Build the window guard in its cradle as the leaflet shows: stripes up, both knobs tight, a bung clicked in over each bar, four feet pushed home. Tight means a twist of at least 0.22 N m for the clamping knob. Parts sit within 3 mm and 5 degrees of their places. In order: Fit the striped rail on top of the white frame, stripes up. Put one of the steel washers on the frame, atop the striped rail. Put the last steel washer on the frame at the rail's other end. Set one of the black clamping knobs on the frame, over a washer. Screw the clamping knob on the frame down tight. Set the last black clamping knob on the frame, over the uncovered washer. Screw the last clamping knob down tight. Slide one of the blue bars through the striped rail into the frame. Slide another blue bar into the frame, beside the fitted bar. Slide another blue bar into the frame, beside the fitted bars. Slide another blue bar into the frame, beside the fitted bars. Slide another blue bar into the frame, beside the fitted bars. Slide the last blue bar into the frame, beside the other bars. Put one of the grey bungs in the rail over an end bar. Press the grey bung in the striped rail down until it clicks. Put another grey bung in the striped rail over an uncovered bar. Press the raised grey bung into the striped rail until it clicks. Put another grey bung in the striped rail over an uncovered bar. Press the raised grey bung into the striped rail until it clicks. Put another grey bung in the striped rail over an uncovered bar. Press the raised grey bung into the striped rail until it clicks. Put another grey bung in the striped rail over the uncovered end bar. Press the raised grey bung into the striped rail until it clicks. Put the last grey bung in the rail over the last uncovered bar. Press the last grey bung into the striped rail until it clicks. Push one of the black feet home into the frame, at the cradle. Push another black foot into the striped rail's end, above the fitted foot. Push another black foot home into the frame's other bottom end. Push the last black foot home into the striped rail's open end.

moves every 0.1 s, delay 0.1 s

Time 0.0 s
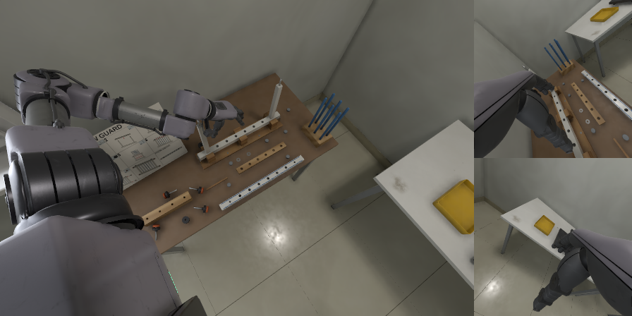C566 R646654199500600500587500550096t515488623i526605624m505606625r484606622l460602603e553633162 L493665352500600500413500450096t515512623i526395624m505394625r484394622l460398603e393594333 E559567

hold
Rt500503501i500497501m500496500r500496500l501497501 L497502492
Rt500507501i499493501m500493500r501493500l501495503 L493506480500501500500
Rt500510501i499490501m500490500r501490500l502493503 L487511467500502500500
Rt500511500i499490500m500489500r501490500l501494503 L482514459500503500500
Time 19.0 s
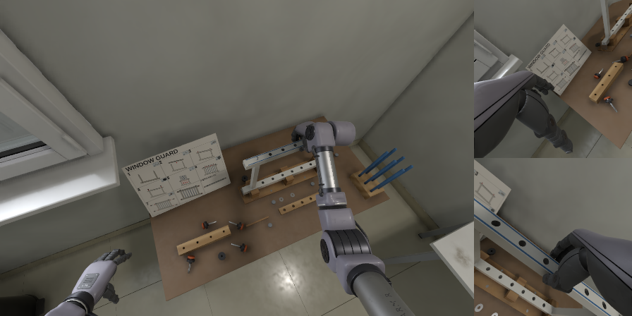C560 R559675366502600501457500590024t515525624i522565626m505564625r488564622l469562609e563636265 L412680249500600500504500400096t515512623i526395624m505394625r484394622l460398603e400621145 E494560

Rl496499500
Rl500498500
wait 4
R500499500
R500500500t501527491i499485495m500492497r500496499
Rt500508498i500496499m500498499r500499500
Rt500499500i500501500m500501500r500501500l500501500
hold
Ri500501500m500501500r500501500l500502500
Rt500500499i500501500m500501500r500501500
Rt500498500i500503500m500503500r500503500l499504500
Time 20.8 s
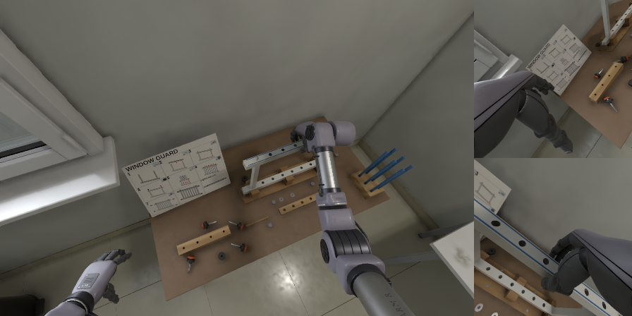C560 R559675366502600501457500590043t515517624i523575626m505575626r487576621l466575609e563636265 L412680249500600500504500400096t515512623i526395624m505394625r484394622l460398603e400621145 E494560

Rt500501500r500501500
R500497500t500501500m500501500
R500486500t500497500i500504500m500505500r500504500l499504500
R501474500500501500500t500493500i501508500m500508500r499507500l498507500
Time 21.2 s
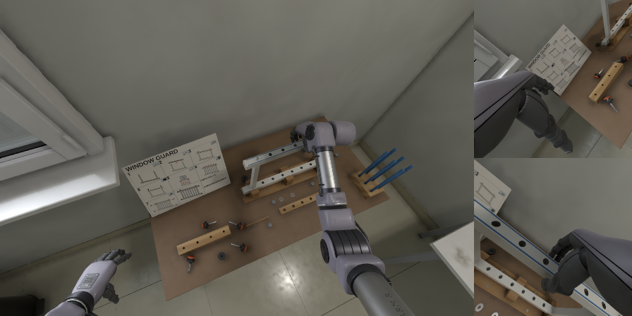C560 R559673366502600501457500590044t515517624i523576626m505576626r487577621l466577609e563636266 L412680249500600500504500400096t515512623i526395624m505394625r484394622l460398603e400621145 E494560

R503464497500505500500t500492500i501508500m500508500r499508500l498507500
R507462490499509500500
R514472476499514500500
R521486464499518501500
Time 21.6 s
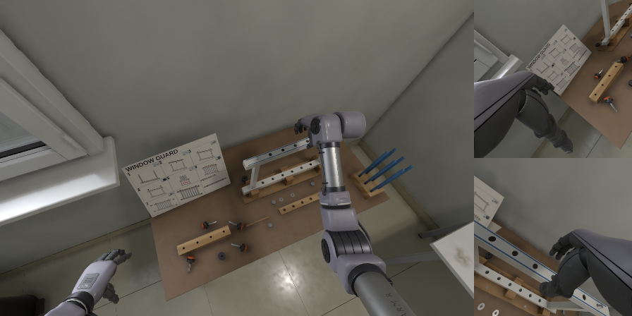C560 R563659360502600501471500596059t515510624i524584626m505584626r486584621l464584609e564638264 L412680250500600500504500400096t515512623i526395624m505394625r484394622l460398603e400621145 E494560

R523504456499520501500
R521515455499519500500
R519523456500519500500
R518527458500519500500
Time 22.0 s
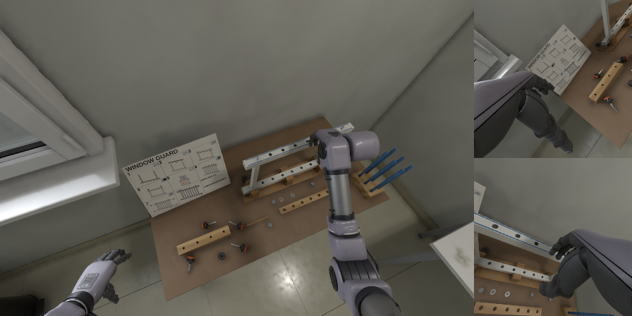C560 R572665342502600501498499600060t515510624i524584626m505584626r486585621l464584609e570648246 L412680249500600500504500400096t515512623i526395624m505394625r484394622l460398603e400621145 E494560

R516531460499519501500
R514533461499520501500
R513535462500520500500
R512536463500519500500
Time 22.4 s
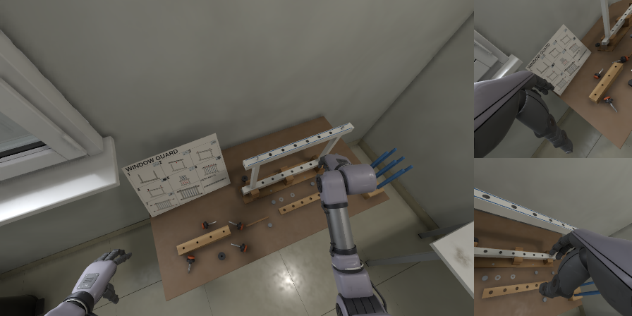C560 R577676329501600500522500597060t515510624i524584626m505584626r486585621l464584609e571654228 L412680249500600500504500400096t515512623i526395624m505394625r484394622l460398603e400621145 E494560

R512538463499519500500
R512538463499519500500
R511538465500519500500
R511539464500519500500
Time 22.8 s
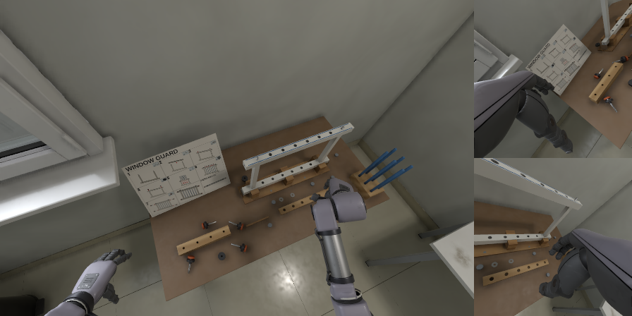C560 R583693312500600500551500586060t515510624i524584626m505584626r486585621l464584609e570656211 L412680249500600500504500400096t515512623i526395624m505394625r484394622l460398603e400621145 E494560

R511539464500519500500
R512538464500519500500
R512536465500519500500
R512531467500518500500
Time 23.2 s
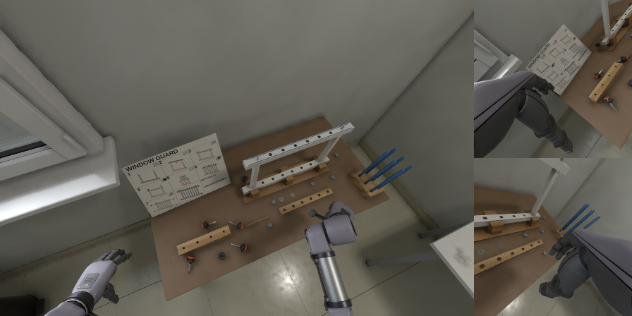C560 R587707299500600500570500572060t515510624i524584626m505584626r486585621l464584609e569655200 L412680249500600500504500400096t515512623i526395624m505394625r484394622l460398603e400621145 E494560

R510524473500514500500
R507515481500509500500
R503507491
hold
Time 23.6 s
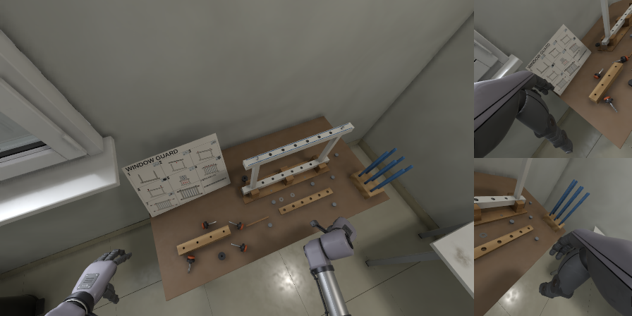C560 R590714291500600500579500561060t515510624i524584626m505584626r486585621l464584609e569654194 L412680249500600500504500400096t515512623i526395624m505394625r484394622l460398603e400621145 E494560

R500500501
hold
hold
R500500500t500497500i500504500m500494498r500498500
Rt500490501i501511501m500477488r501484495l502491500
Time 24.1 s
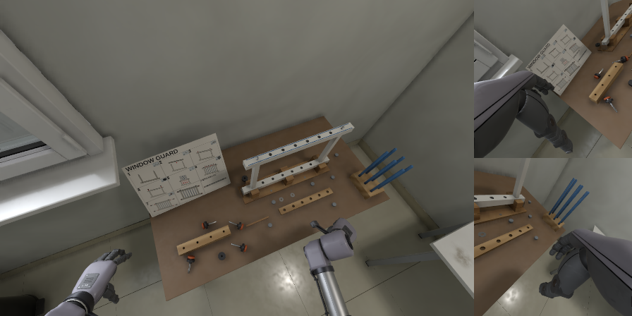C560 R590714291500600500579500561060t515509624i524585626m505583625r486584621l464584609e569654194 L412680249500600500504500400096t515512623i526395624m505394625r484394622l460398603e400621145 E494560

Rt500483500i501515500m500465469r503465478l507468493
Rt500482499i501514499m500468457r503459456l509454470
Ri501510498m500482466r501473455l506465453
Rm500494483
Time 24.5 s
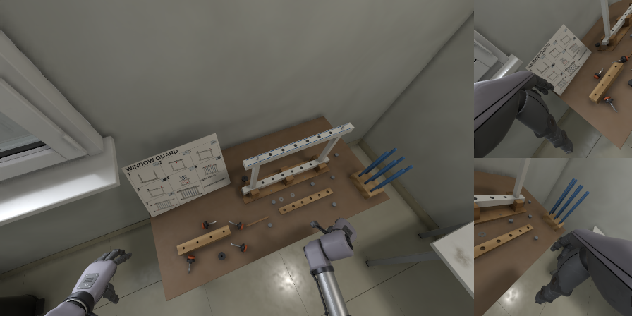C560 R590714291500600500579500561067t515492624i526601626m505546588r489543589l473542592e569654194 L412680249500600500504500400096t515512623i526395624m505394625r484394622l460398603e400621145 E494560

Rm500498493l500499481
Rm500500495r500500494l500500495
Rl500501497
hold
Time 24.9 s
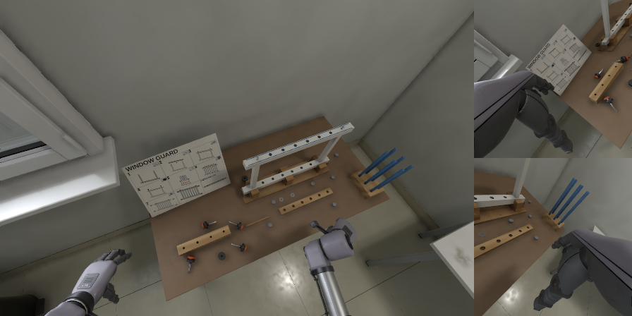C560 R590714291500600500579500561071t515488623i526605625m505543575r489540567l473537561e569654194 L412680249500600500504500400096t515512623i526395624m505394625r484394622l460398603e400621145 E494560

hold
hold
B503500505
B510502518
B520504537
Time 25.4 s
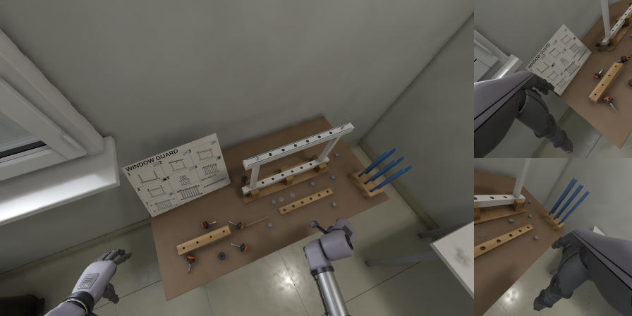C560 R590714292500600500579500562071t515488623i526605625m505543575r489540566l473538560e569654197 L412680249500600500505500400096t515512623i526395624m505394625r484394622l460398603e401621145 E494560

B529506554
B534506562
B535507563
B531506556
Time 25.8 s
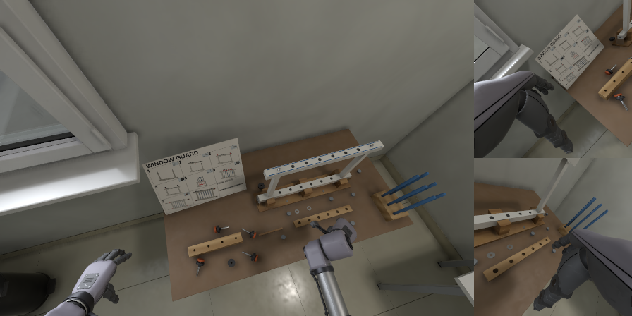C560 R584708301500600500576500565071t515488623i526605625m505543575r489540566l473538560e567648204 L408674251500600500509500400096t515512623i526395624m505394625r484394622l460398603e401615146 E494560

B524505543
B513502524
hold
hold
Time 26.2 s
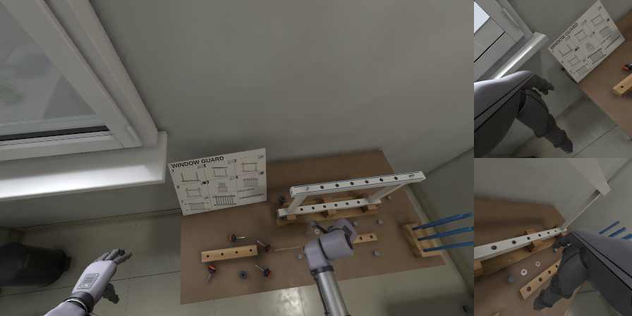C560 R591713291500600500580500560071t515488623i526605625m505543575r489540566l473538560e570653195 L413679251500600500504500400096t515512623i526395624m505394625r484394622l460398603e400620147 E494560

hold
hold
hold
hold
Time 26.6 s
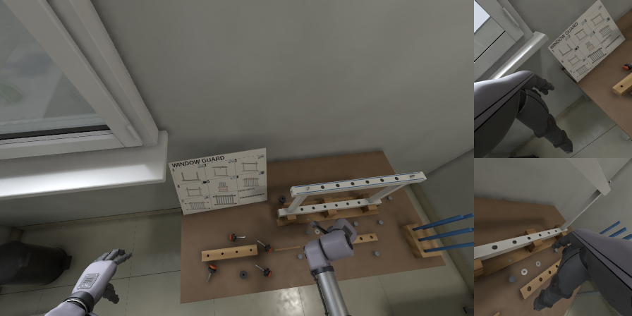C560 R592713290500600500580500560071t515488623i526605625m505543575r489540566l473538560e570653194 L414679251500600500503500400096t515512623i526395624m505394625r484394622l460398603e400620147 E494560

hold
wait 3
R500503500 L500503500e500503500
R500509500e500509500 L500509500e500509500
R500517500e500517500 L500517500e500517500
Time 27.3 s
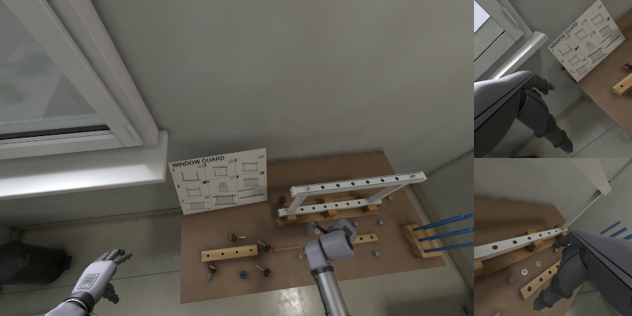C560 R592714290500600500580500560071t515488623i526605625m505543575r489540566l473538560e570654194 L413680251500600500503500400096t515512623i526395624m505394625r484394622l460398603e400621147 E494560

R500523500e500522500 L500523500e503524500
R500529500e499523501 L500529500e509530499
R500526500e499522501 L500526500e507527499
R500522500e500521500 L500522500e502523500
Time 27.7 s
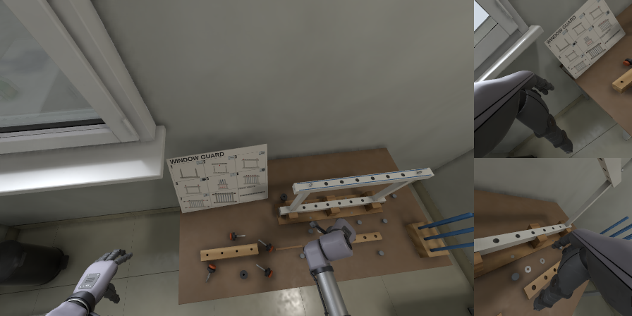C560 R592717290500600500580500559071t515488623i526605625m505543575r489540566l473538560e569654194 L413682252500600500502500400096t515512623i526395624m505394625r484394622l460398603e402623147 E494560

R500519500e500521499 L500519500e498519500
R500521499e500521499 L500521500e499521500
R500522499e500522500 L500522500e500522500
R500521500e500521500 L500521500e499521500
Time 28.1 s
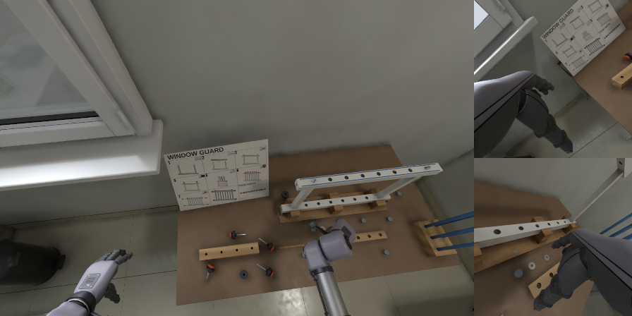C560 R597717291500600500580500559071t515488623i526605625m505543575r489540566l473538560e574656195 L418683253500600500502500400096t515512623i526395624m505394625r484394622l460398603e407624149 E494560

R500520501e500522500 L500520500e497520500
R500514500e501521499 L500515500e490514501
R500507500e501513499 L500507500e492506501
hold
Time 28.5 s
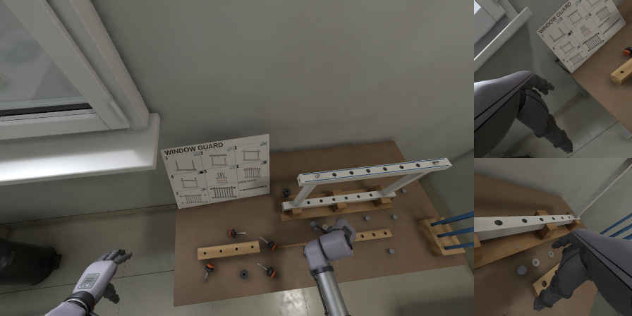C560 R593715287500600500581500559071t515488623i526605625m505543575r489540566l473538560e570656192 L414681251499600500502500400096t515512623i526395624m505394625r484394622l460398603e400623147 E494560

hold
hold
hold
hold
hold
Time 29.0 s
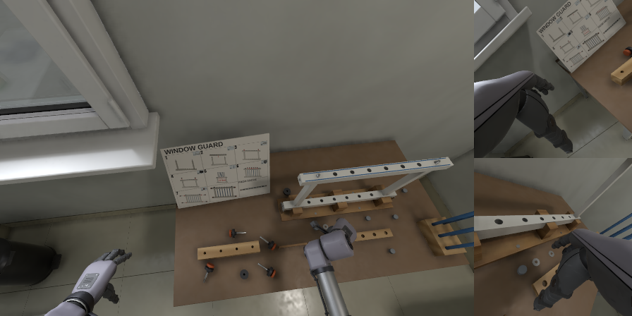C559 R593711292500600500580500560071t515488623i526605625m505543575r489540566l473538560e571652196 L415677253500600500503500400096t515512623i526395624m505394625r484394622l460398603e401619149 E494560

R500500500
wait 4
R505507510t500506501i500499500
R509513519t500509501i499496501
R510515522t500512501i499493501
R508513517t500511499i499491501
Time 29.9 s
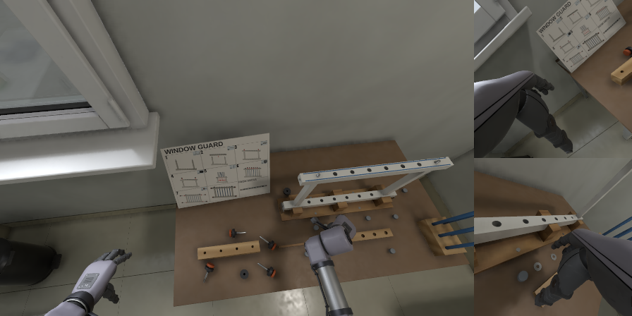C559 R596715298500600500580500560060t515497624i525601626m505543575r489540566l473538560e572652202 L415677253500600500503500400096t515512623i526395624m505394625r484394622l460398603e401619149 E494560

R504508509t500511494i499490500
Rt500511489i499490496
Rt500511486i499490492
Rt500510490i499490488
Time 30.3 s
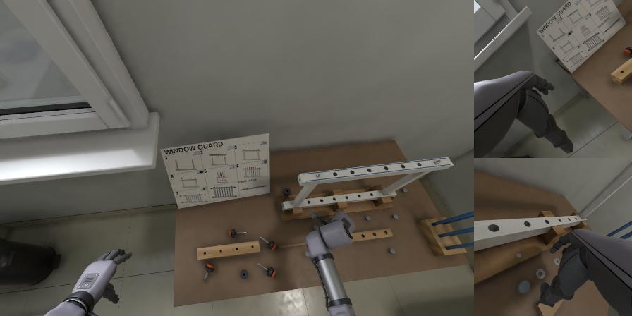C559 R597717300500600500580500560035t515514612i524584620m505543575r489540566l473538560e573653205 L415677253500600500503500400096t515512623i526395624m505394625r484394622l460398603e401619149 E494560

Rt500510494i499491487
Rt500506498i499491491
Ri499490496
Rt501503500i500496499
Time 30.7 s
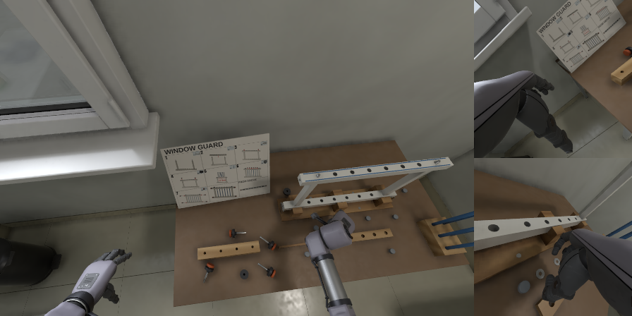C559 R597717300500600500580500560022t515521608i523574609m505543575r489540566l473538560e573653205 L415677253500600500503500400096t515512623i526395624m505394625r484394622l460398603e401619149 E494560

Ri500496500
Rt501504499i500497499m500500499r500501499l500500499
R500501499t500498500i500499500m500500499r500501500
Rt500499500i500499500
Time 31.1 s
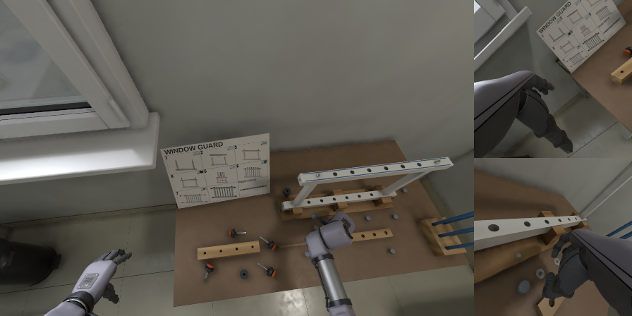C559 R597718300500600500580500560018t516523608i523570609m505543574r489540566l473538559e573653205 L415677253500600500503500400096t515512623i526395624m505394625r484394622l460398603e401619149 E494560

Rt500505499i499493498m500500498r500500499l500500499
Rt499500500i500500501m500500501r500499500l500500501
Rt500499500m500500501l500500501
Rr500500501
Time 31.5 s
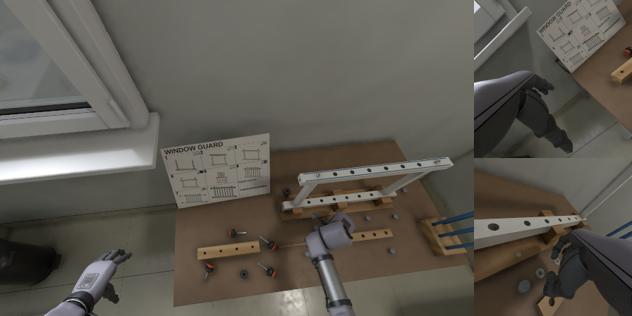C559 R597718300500600500580500560017t515524608i523568610m505543574r489540566l473538560e573653205 L415677253500600500503500400096t515512623i526395624m505394625r484394622l460398603e401619149 E494560

R500506500
R501516500
R501523500
R500524500
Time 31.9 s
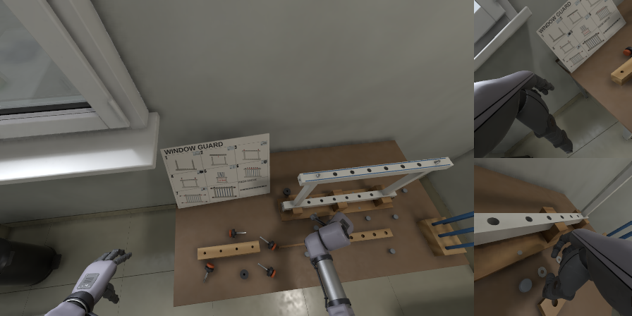C559 R597723300500600500580500560019t516523608i523570610m505543574r489540566l473538560e572653206 L415677253500600500503500400096t515512623i526395624m505394625r484394622l460398603e401619149 E494560

R500520501501499500500
R500515500
R500509500
hold
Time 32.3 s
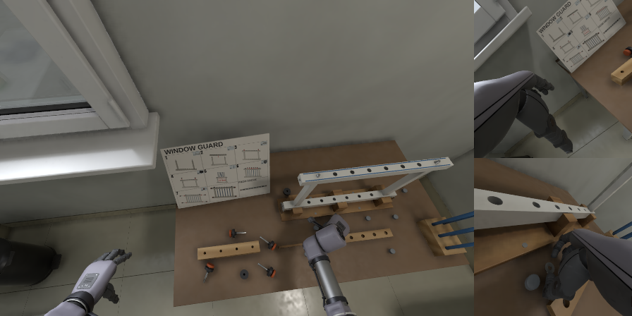C559 R597730300500600500579500561019t516523608i523570610m505543574r489540566l473538560e571653208 L415677253500600500503500400096t515512623i526395624m505394625r484394622l460398603e401619149 E494560

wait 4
R500501500
hold
R500501500
R500502500
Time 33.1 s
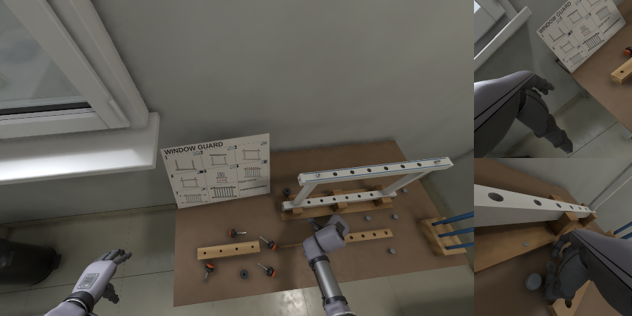C559 R597730300500600501579500561018t516523608i523569610m505543574r489540566l473538560e571653208 L415677253500600500503500400096t515512623i526395624m505394625r484394622l460398603e401619149 E494560

hold
R500501499t500503500i500496500
Rt500505500i500495500
hold
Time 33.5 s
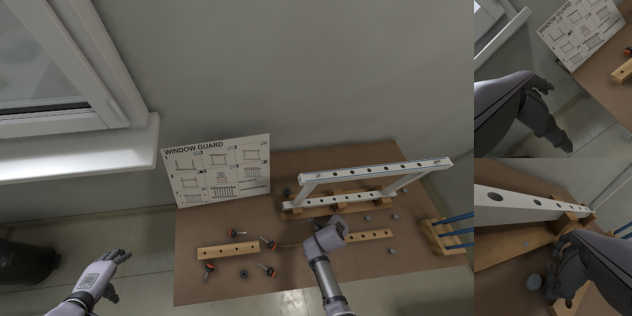C559 R597730300500600501579500561015t516525608i523566609m505543574r489540566l473538560e571653208 L415677253500600500503500400096t515512623i526395624m505394625r484394622l460398603e401619149 E494560

Ri500495500
Ri500496500
Rt500501500i500496500
Rt500502500i500496500
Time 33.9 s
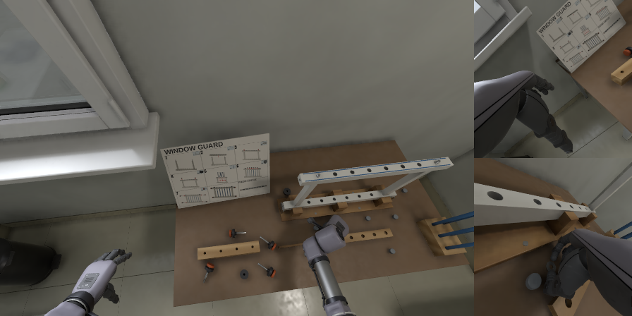C559 R597730300500600500579500561009t516528608i522561609m505543574r489540566l473538560e571653208 L415677253500600500503500400096t515512623i526395624m505394625r484394622l460398603e401619149 E494560

R500501500t500504501i500496501
Ri500496501
Rt500502499i500499499r500500499l500500499
Rt501504498i500497497m500500497r500500497l500500497
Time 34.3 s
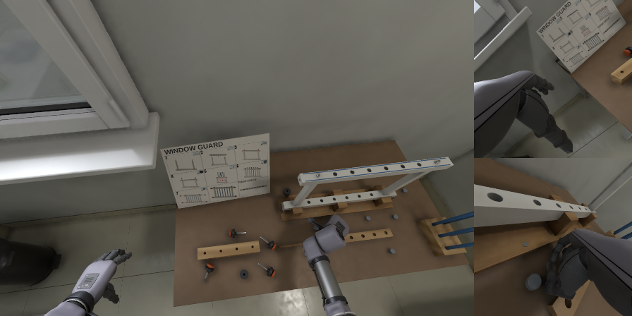C559 R597730300500600501579500561007t515529609i522559610m505543574r489540566l473538560e571653208 L415677253500600500503500400096t515512623i526395624m505394625r484394622l460398603e401619149 E494560

hold
R500500500t501505499i500495498m500500497r500500497
R500500500m500500497r500500497l500500498
hold
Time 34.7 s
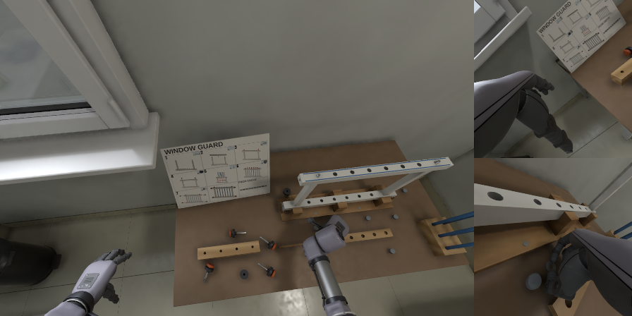C559 R597730300500600500579500561007t516529608i522559609m505543570r489540562l473538557e571653208 L415677253500600500503500400096t515512623i526395624m505394625r484394622l460398603e401619149 E494560

Rm500500497r500500497l500500498
hold
R500498500m500500497r500501497l500500498
R500495499
R500489500
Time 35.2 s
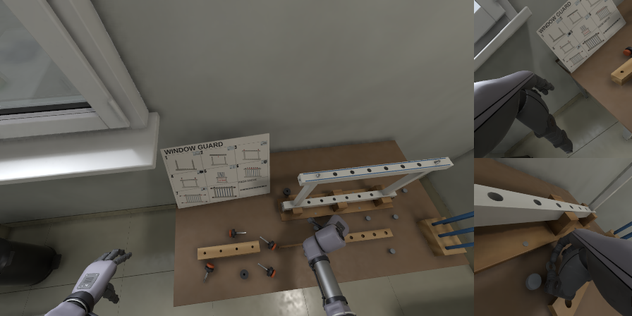C559 R597729300500600500580500561007t515529609i522559609m505544566r488541558l473538554e572653208 L415677253500600500503500400096t515512623i526395624m505394625r484394622l460398603e401619149 E494560

R500482500500499500500t501506498m500501498r500501499l500501499
R498471501500497500500
R494460501500493500500
R490451501500490500500
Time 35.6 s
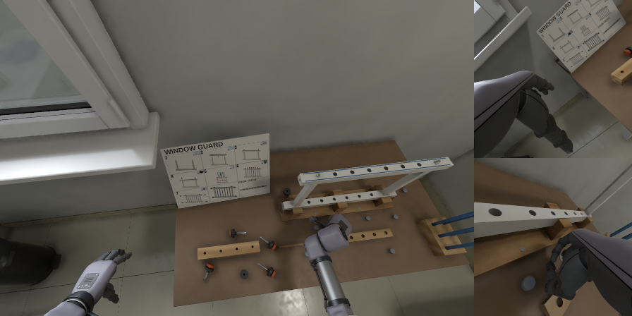C559 R596718300500600501577500564007t515530609i522559610m505545564r488542557l473539553e573653204 L415677253500600500503500400096t515512623i526395624m505394625r484394622l460398603e401619149 E494560

R487446499499489500500t501505498l500501499
R485444497499489500500
R485445495500489500500
R485446492500488500500
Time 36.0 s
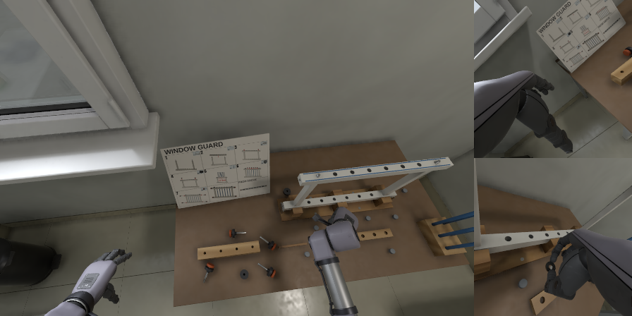C559 R591699299500600500567500574007t515529609i522559610m505545564r488542557l472539552e574652198 L415677253500600500503500400096t515512623i526395624m505394625r484394622l460398603e401619149 E494560

R485444491499488500500
R485445492499488500500
R485444493500488500500
R485445495500488500500
